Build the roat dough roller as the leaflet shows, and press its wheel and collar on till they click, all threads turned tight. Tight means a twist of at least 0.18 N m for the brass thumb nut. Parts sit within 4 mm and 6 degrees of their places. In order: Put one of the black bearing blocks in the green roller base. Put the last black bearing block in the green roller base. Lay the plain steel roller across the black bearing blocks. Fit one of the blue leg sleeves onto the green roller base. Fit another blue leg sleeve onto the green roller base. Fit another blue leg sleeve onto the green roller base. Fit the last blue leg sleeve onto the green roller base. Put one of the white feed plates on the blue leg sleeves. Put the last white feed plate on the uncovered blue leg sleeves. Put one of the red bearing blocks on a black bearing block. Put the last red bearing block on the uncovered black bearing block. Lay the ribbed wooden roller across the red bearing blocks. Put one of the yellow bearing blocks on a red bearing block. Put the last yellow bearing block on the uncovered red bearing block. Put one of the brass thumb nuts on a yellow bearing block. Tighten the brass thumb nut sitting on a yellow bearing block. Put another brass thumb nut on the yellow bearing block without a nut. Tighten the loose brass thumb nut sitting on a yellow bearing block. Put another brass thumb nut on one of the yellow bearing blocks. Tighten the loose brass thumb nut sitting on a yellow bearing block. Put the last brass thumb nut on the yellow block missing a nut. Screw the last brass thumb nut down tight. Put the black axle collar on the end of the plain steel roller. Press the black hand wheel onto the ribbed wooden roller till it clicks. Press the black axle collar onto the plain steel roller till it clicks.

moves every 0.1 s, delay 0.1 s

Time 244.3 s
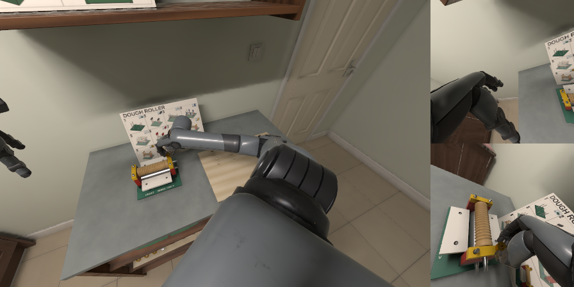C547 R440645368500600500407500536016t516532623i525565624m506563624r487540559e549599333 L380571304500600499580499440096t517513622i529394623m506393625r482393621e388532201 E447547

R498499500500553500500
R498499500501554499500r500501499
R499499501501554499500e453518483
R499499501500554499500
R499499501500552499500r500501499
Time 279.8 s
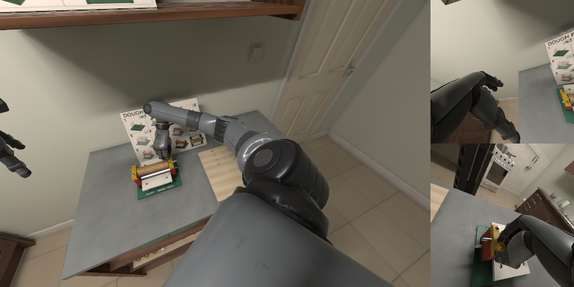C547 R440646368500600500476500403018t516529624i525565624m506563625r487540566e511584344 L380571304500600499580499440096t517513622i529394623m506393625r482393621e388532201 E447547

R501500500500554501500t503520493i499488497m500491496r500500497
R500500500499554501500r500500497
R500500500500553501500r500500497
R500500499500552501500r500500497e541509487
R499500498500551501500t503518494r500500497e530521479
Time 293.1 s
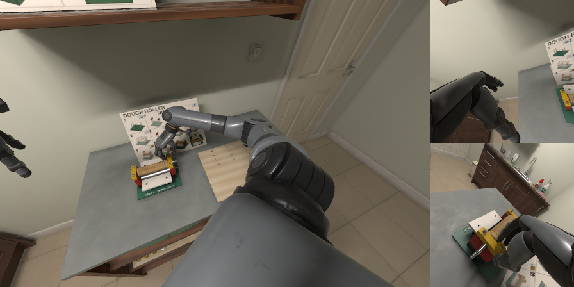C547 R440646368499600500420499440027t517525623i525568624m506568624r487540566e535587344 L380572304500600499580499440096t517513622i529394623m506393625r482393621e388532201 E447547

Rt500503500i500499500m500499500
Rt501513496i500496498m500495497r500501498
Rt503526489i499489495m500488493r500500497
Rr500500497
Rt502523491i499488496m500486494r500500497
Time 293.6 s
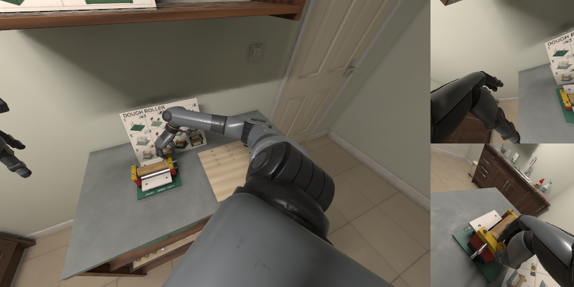C547 R440646368499600500420499440016t517532622i525564624m506564624r487540564e535587344 L380571304500600499580499440096t517513622i529394623m506393625r482393621e388532201 E447547

Rm500486495r500500497
Rt502523492r500500497
Rr500500497
hold
Rr500501498
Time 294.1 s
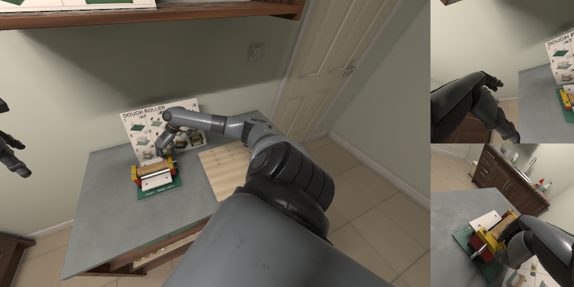C547 R440646368499600500420499440016t517531623i525563624m506563624r487540559e535587344 L380571304500600499580499440096t517513622i529394623m506393625r482393621e388532201 E447547

hold
hold
Rr500501499
R501500501
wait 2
R501500501500522499500t502524491i499488496r500501499
R500500500500542499500t502523491e534505491
R500499499500532501500t504527489i499486495m500486493
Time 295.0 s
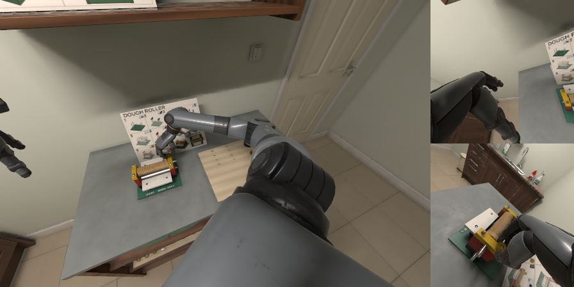C547 R441646368501600500409501458015t515532623i525563624m506563624r486543557e539587344 L380572304500600499580499440096t517513622i529394623m506393625r482393621e388532201 E447547

R500499501500513502500t507530487i499485495m500483492
Rt510533485i499484494m500481490
hold
R499499502500502500500t511533485m500481491
R500499502500513499500
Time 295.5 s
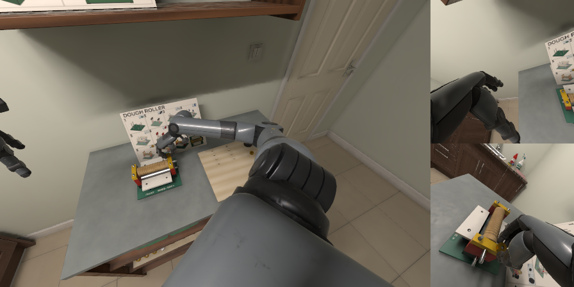C547 R440646368499600500403499477014t512532622i525562624m506563624r486543556e545589342 L380571304500600500580499440096t517513622i529394623m506393625r482393621e388532201 E447547

R500499502500524500500
R500499502500520501500
R500499502t513533485
hold
hold
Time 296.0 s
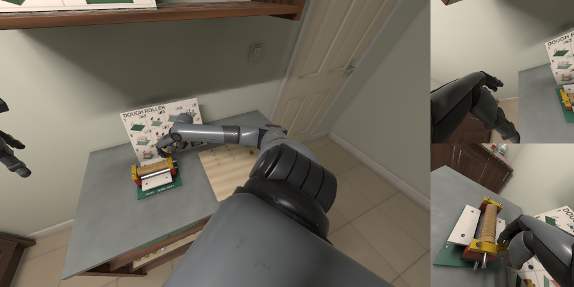C547 R440646368499600500400499501014t512532622i525562624m506564624r486543556e548590340 L380571304500600500580499440096t517513622i529394623m506393625r482393621e388532201 E447547

R500499502501519499500e504511491
R500499502501533499500
R500499502500526500500
R501499503500511501500t514534484m500480490
hold
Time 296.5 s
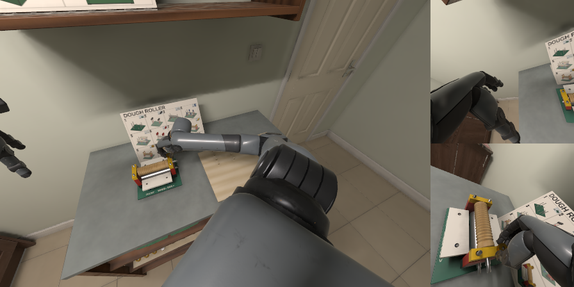C547 R440646368500600500405500532012t519534622i525559623m506564625r486543556e550596336 L380571304500600500580499440096t517513622i529394623m506393625r482393621e388532202 E447547

R502499505t503530485m500479489
R503499506t499522491i499490497m500482493 L502500502
Rt495499501i500499500m500495499
Rt494490504i500503501m500502501
Rt494490503i500503500m500502500 L502499502
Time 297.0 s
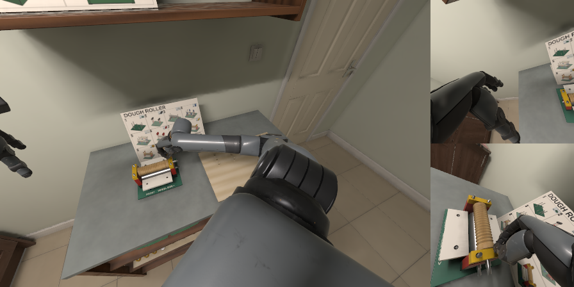C547 R440646368499600500405499533002t528542620i525558623m506564625r486543556e550596335 L380572305500600500580499440096t517513622i529394623m506393625r482393621e388532202 E447547

Rt495490502i500503500m500503500
Rt496494500i500502499m500502499
Rt495491500i500505500m500505499r500499502
R501501501t494491500i501506500r500499505 L500500500
Rt494492501i501507501r500499505
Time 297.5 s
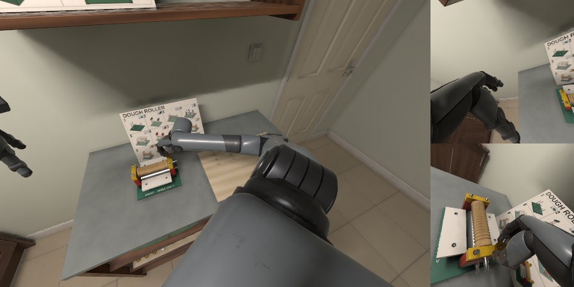C547 R440646368499600500406499533024t522528622i525567624m506569624r487542558e550596335 L380572304500600499580499440096t517513622i529394623m506393625r482393621e388532201 E447547

R499500498t496497501i501506501r500499505 L499500498
Ri500501501r500499505
Ri500498500r500499504
Rr500499503
hold
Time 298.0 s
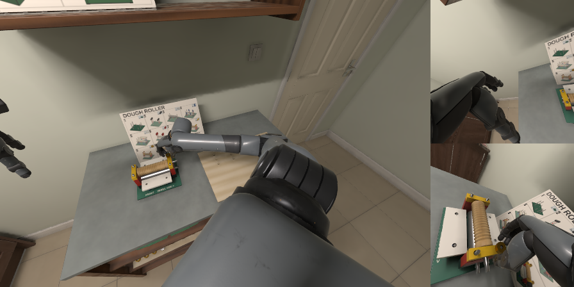C547 R440646368499600500406499533032t517523623i526571625m506571624r487541566e550596335 L380572304500600499580499440096t517513622i529394623m506393625r482393621e388532201 E447547

hold
R501499501500482499500 L501500500
R501499501500464499500
R501499503500457500500e486478518
R500500502500457500500 L500500501
R499499501500456501500
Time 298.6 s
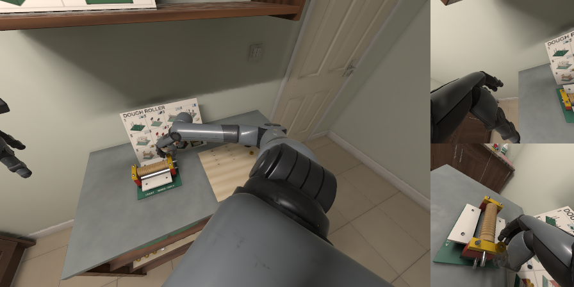C547 R440646368501600500400501491031t517523623i526571625m506571624r487540567e547589341 L380572304500600499580499440096t517513622i529394623m506393625r482393621e388532201 E447547

R499499500499459501500
R499499499499474501500
hold
hold
R501500500500500499500
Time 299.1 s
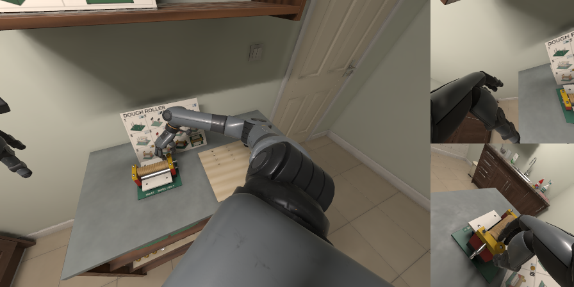C547 R440646368499600500420499439031t517523623i526570624m506571624r487540567e536587344 L380572304500600499580499440096t517513622i529394623m506393625r482393621e388532201 E447547

hold
hold
L499500500
hold
hold
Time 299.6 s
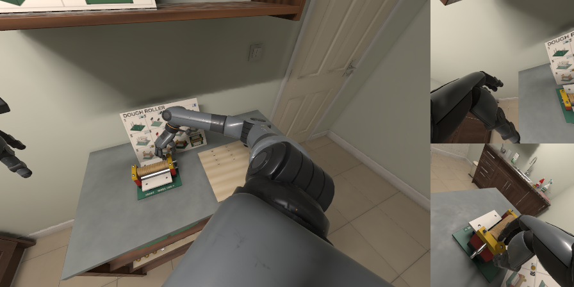C547 R440646368500600500420500439031t517523623i526570624m506571624r487540567e535587344 L380572304500600499580499440096t517513622i529394623m506393625r482393621e388532201 E447547

Rt500505500i500496500m500495500
Rt500511500i499490500m500490500
Rt500508500i499492500
Rt501507498i500497499m500498499r500500499
Rt502519492i499492496m500494496r500500497
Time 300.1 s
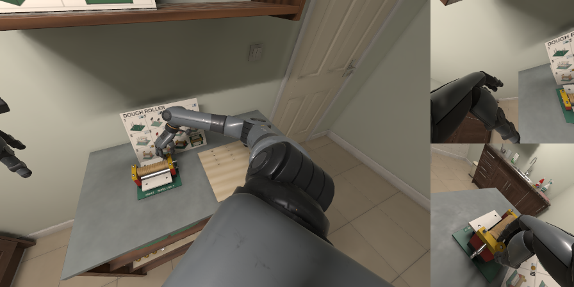C547 R440646368500600500420499439019t517529624i525565625m506564625r487540567e535587344 L380572304500600499580499440096t517513622i529394623m506393625r482393621e388532201 E447547

Rt504529487i499486494m500490494
Rt503521492i499489496m500492496r500500497
Rt503522492i499486496m500490496r500500497
Rr500500497
Rr500500497
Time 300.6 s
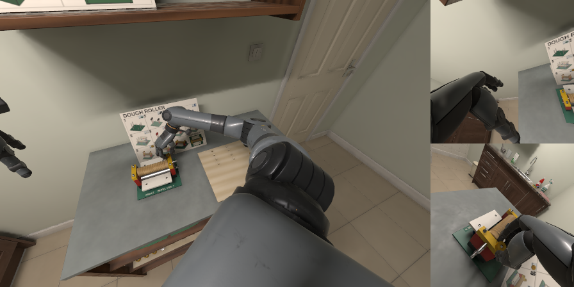C547 R440646368500600500420500439016t516532622i525565624m506564623r487540562e535587344 L380572304500600499580499440096t517513622i529394623m506393625r482393621e388532201 E447547

hold
Rt504522492r500501497
R500499500500510500500
R500500500501531500500
R501499499501539500500t505528489i499484495m500488495r500501499
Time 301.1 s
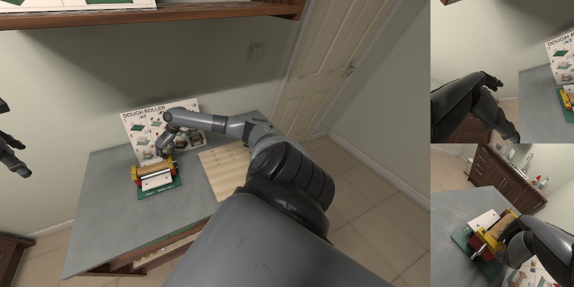C547 R440646368500600500414500450016t515532622i525565624m506563623r487541558e536587344 L380572304500600499580499440096t517513622i529394623m506393625r482393621e388532201 E447547

R501499499500524501500t507531486i499482494m500487494
Rt509533485i498481493m500485493r500501499
R499499500t510532485r500501499
hold
Rt511533485
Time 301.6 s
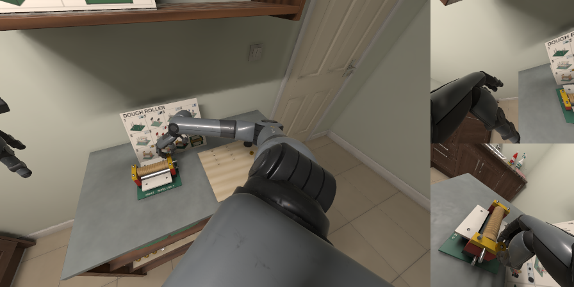C547 R440646368500600500403500477015t513532622i525564624m506563623r486543556e545587342 L380572304500600499580499440096t517513622i529394623m506393625r482393621e388532201 E447547

R500499501500505500500
R500500501500518500500
R500499501500524500500
R500499501500515501500
hold
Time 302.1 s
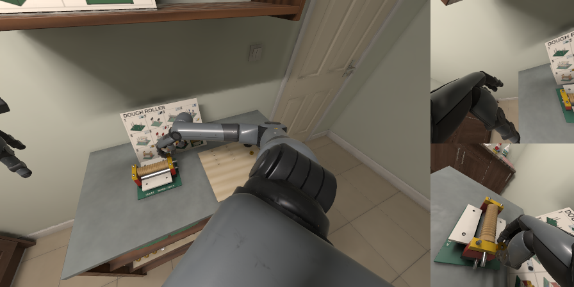C547 R440646368499600500400499501014t515532622i525563624m506564623r486543556e548588341 L380572304500600500580499440096t517513622i529394623m506393625r482393621e388532201 E447547

hold
hold
R500499502501518499500
R500499502500533499500
R500499503500526500500t511533485i499484494m500484493
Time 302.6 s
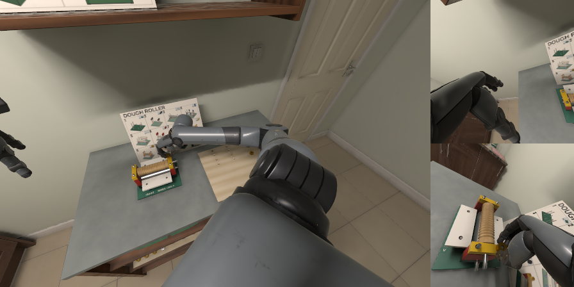C547 R440646368500600500402500518014t513532622i525562624m506565624r486543556e549589340 L380572304500600499580499440096t517513622i529394623m506393625r482393621e388532201 E447547

hold
R500499504501503500500
hold
Rt513533484i499485494
Rt511526490i499489496m500487495
Rt504509498i500496499m500495499
Rt499500500i500501500m500501500
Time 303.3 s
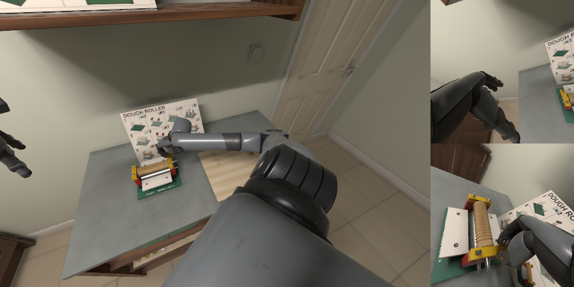C547 R440646368500600500405500532015t513532622i525562624m506565624r486543556e550593337 L380572304500600500580499440096t517513622i529394623m506393625r482393621e388532201 E447547

Rt500499500i500501500
Rt500499500i500501500m500502500
Rt500499499i500501499m500503500
Rt501494500i500505500m500506500r500499502
Rt502493500i501506500m500504500r500499505
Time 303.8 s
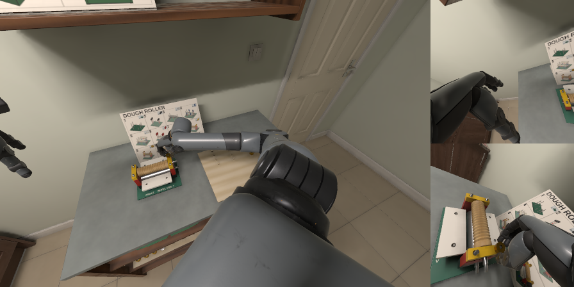C547 R440646368500600500406499533022t513529623i525566624m506568624r486543556e550593337 L380572304500600499580499440096t517513622i529394623m506393625r482393621e388532201 E447547

Rt503495501i500505501m500501501r500497506
Ri500501501r500498506
Rt502500500r500499505
Ri500499500
Rr500501502
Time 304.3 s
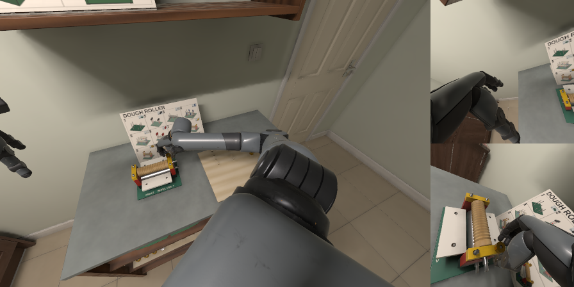C547 R440646369500600500406500533031t516523623i526571625m506570625r487540565e550593337 L380572304500600499580499440096t517513622i529394623m506393625r482393621e388532201 E447547

Rm500501500
Rr500500501
R500499500t500497501i500503500m500503500
R500493500
R502485501500501500500i500502500
R513477499500504500500
R527473495500508500500
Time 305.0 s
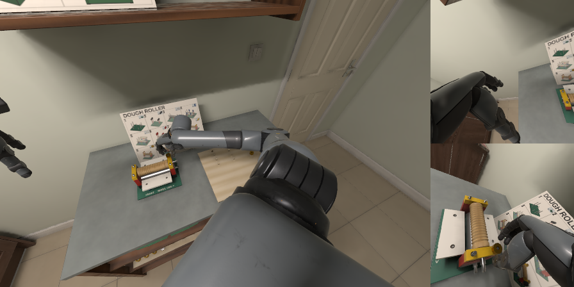C547 R441641369500600501406499535036t516520624i526573625m506573625r487540567e551592337 L380572304500600499580499440096t517513622i529394623m506393625r482393621e388532201 E447547

R544483492500513500500e541491485
R555496490500517500500
R560504489500519500500
R560506489500519500500
R560509489499519500500
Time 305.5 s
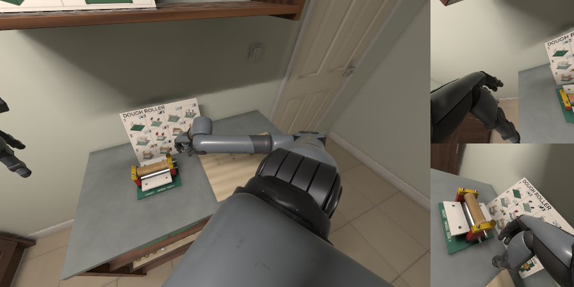C547 R467636364499600501420498560037t516520624i526573625m506573625r487540567e572587327 L380571304500600499580499440096t517513622i529394623m506393625r482393621e388532201 E447547

R560510490499519499500
R560511490500519499500
R560513490500519499500
R560514490500519499500
R560514490500519499500
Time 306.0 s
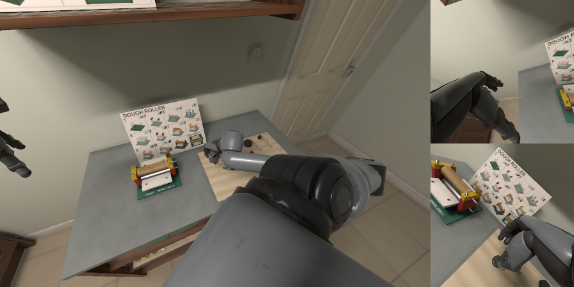C547 R500641359499600501445499584037t516520624i526573625m506573625r487540567e593585300 L380571304500600499580499440096t517513622i529394623m506393625r482393621e388532201 E447547

R560513489500519499500
R560512489500518499500
R560511489500519500500
R560511490499519500500e494495441
R558513490499518499500e479511438
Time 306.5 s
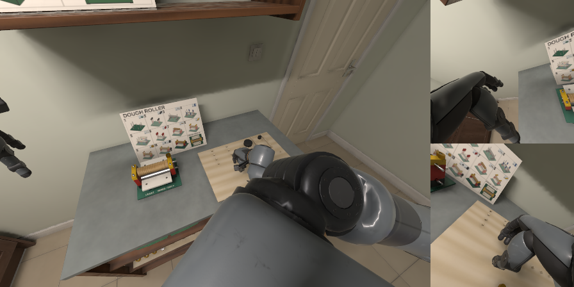C547 R533648352500600501478499598037t516520624i526573625m506573625r487540567e599580267 L380571304500600499580499440096t517513622i529394623m506393625r482393621e388532201 E447547

R552517491500516499500e468523441
R537528493500512499500e467527460
R522535496500507499500e476522482
R510530499
R503520500500501500500
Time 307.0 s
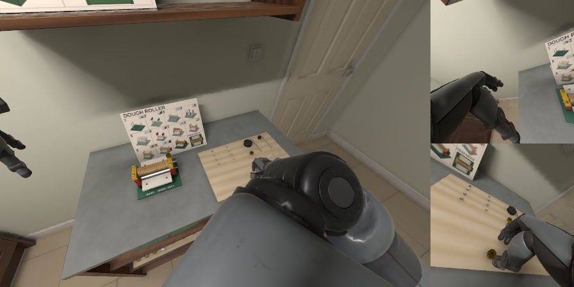C547 R555662348501600500500500600037t516520624i526573625m506573625r487540567e586589243 L380572304500600500580499440096t517513622i529394623m506393625r482393621e388532201 E447547

R499510500
R499504499
hold
hold
hold
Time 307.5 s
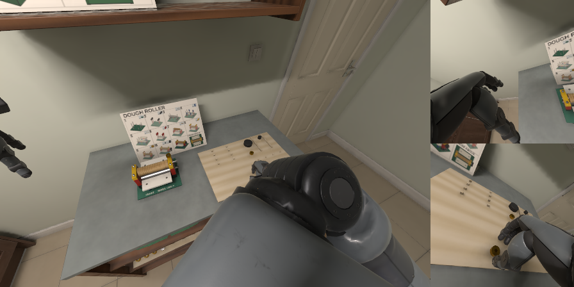C547 R555666348501600500501500600037t516520624i526573625m506573625r487540567e583592243 L380572304500600499580499440096t517513622i529394623m506393625r482393621e388532201 E447547

hold
hold
hold
R501504500
R501509500
R500512500
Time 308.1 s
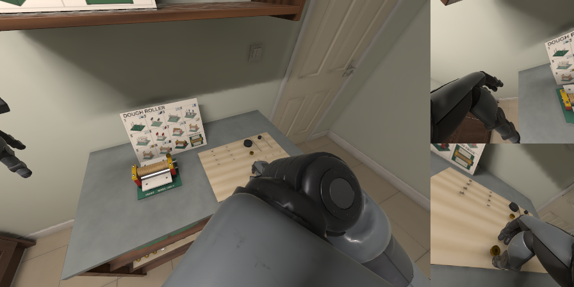C547 R555667348501600500501500600037t516520624i526573625m506573625r487540567e583592243 L380572304500600499580499440096t517513622i529394623m506393625r482393621e388532201 E447547

R500513500
R500511500
R500508500
R500504500
hold
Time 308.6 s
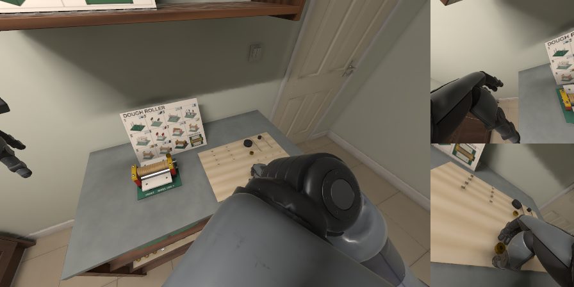C547 R555672348501600500500500600037t516520624i526573625m506573625r487540567e581595243 L380572304500600499580499440096t517513622i529394623m506393625r482393621e388532201 E447547

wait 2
Rt500508500i499494500m500494500
Rt500513500i499488500m500488500
Rt500513500i499487500m500487500
Rt501507498i500496499m500496499
Rt502516495i499493497m500495497r500500497
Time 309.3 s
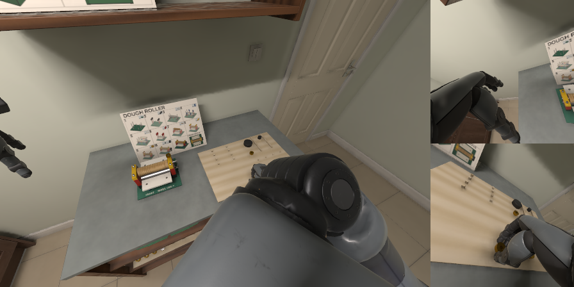C547 R555672348501600500501500600018t516529625i525564626m506563626r487540567e581595243 L380572304500600499580499440096t517513622i529394623m506393625r482393621e388532201 E447547

Rt503526490i499489495m500491495
Rt503525490i499487495m500490495r500500497
Rt503525491i499485495m500489495r500500497
Rr500500497
Rt504524491r500500497
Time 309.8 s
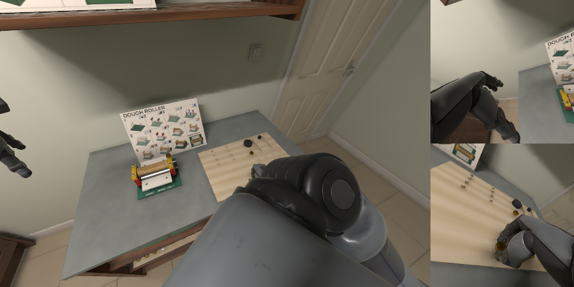C547 R555673348501600500501500600015t516532623i525565624m506563624r487540562e581595243 L380572304500600499580499440096t517513622i529394623m506393625r482393621e388532201 E447547

Rr500500497
R500495500
R500488500r500501498
R500475500
R499460500
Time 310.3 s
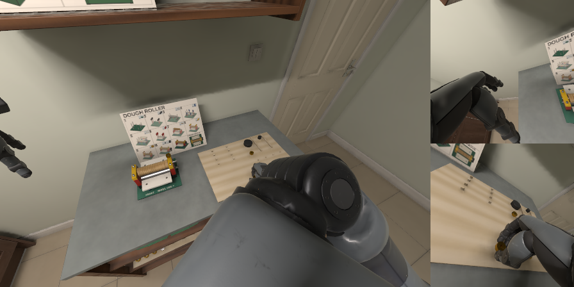C547 R555669348501600500501500600015t516532623i525565624m506563624r487541558e582594243 L380572304500600499580499440096t517513622i529394623m506393625r482393621e388532201 E447547

R489455499500499500500r500501499
R471459498500498500500e508494504
R455470497500497500500
R443483497500496500500
R437490497500495500500
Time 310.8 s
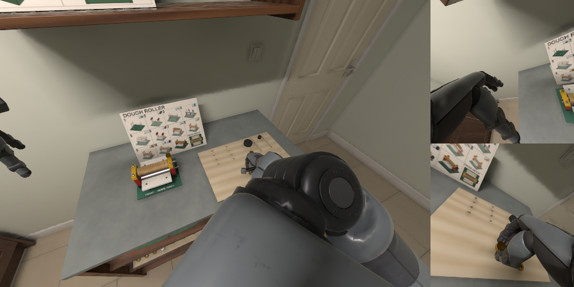C547 R540649347501600501497499600015t516532623i525565624m506563624r487542557e585590244 L380571304500600499580499440096t517513622i529394623m506393625r482393621e388532201 E447547

R435493496500495500500
R435492496499496500500e480535533
R436491496499496500500e476534537
R437490496500495500500e470534537
R436489496500495500500e464533537
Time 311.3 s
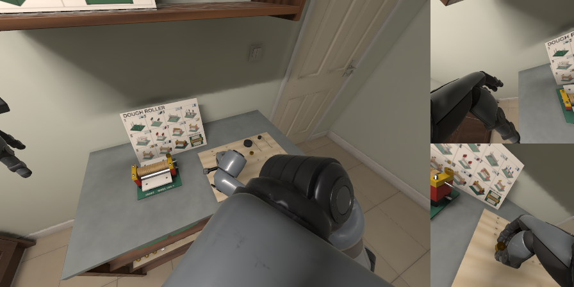C547 R505645346501600500489500599015t516532623i525565624m506563624r487542557e575609259 L380572304500600499580499440096t517513622i529394623m506393625r482393621e388532201 E447547

R436488496500495501500e457530537
R437487496500495501500e452525535
R437487496499495500500e448520534
R436487496499495500500e447514533
R436489495500495501500e451507538
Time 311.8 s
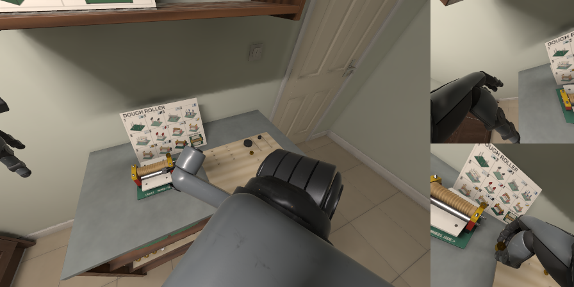C547 R470638344501600500481500598015t516532623i525565624m506563624r487542557e551624279 L380571304500600499580499440096t517513622i529394623m506393625r482393621e388532201 E447547

R436492495500496501500e452502537
R436494496500496500500e451498532
R436497496500495500500e453492532
R436499496500495501500e454488529
R436500496499495501500e455485528
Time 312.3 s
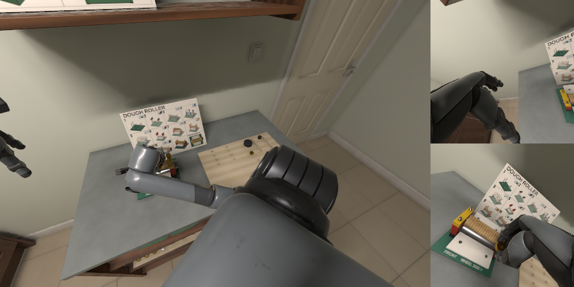C547 R435635342502600500472501596015t516532623i525565624m506563624r487542557e524624298 L380572304500600499580499440096t517513622i529394623m506393625r482393621e388532201 E447547

R439501496499495501500e456483522
R445504496500496501500e462481520
R460508497500497501500e474485513
R480512499e490494504
R494512499
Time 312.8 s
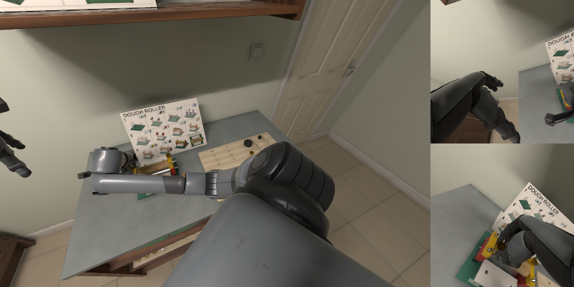C547 R407637340502600500466501594015t516532623i525565624m506563624r487542557e502615310 L380571304500600499580499440096t517513622i529394623m506393625r482393621e388532201 E447547

R499508499
hold
hold
hold
hold
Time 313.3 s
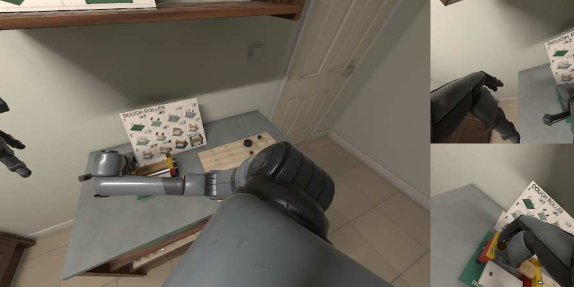C547 R406640340501600499466501594015t516532623i525565624m506563624r487542557e502615310 L380571304500600499580499440096t517513622i529394623m506393625r482393621e388532201 E447547

R501500501
hold
hold
R500500499501500503500
R501500499501500504500
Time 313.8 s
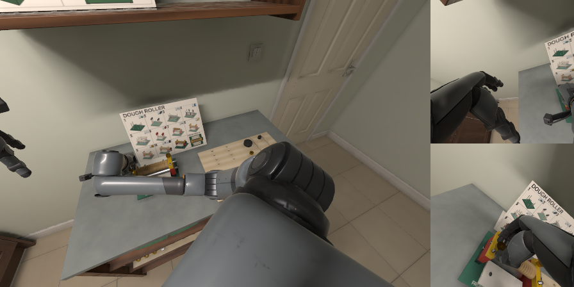C547 R406640340500600500466501594015t516532623i525565624m506563624r487542557e502615310 L380571304500600499580499440096t517513622i529394623m506393625r482393621e388532201 E447547

R501503500
R500505500500500501500
R500506500
R500506500
R500507500
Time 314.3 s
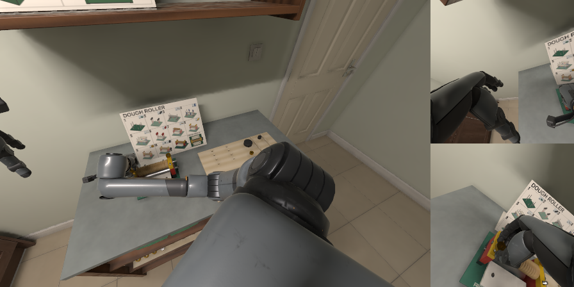C547 R406642340497600500466499594015t516532623i525565624m506563624r487542557e504616309 L380571304500600499580499440096t517513622i529394623m506393625r482393621e388532201 E447547

R501507499
R501505499
R500502500
hold
hold
hold
